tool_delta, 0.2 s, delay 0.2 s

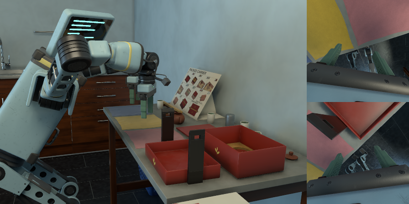R -23 301 1138, 0 100 0, -26 0 -97, 81. L -89 310 1425, -1 100 0, -25 0 -97, 81. Base. Camera 479, 0 22 98, 100 -1 0

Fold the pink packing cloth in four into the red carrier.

R502465503501500532490 L519494507500501533490
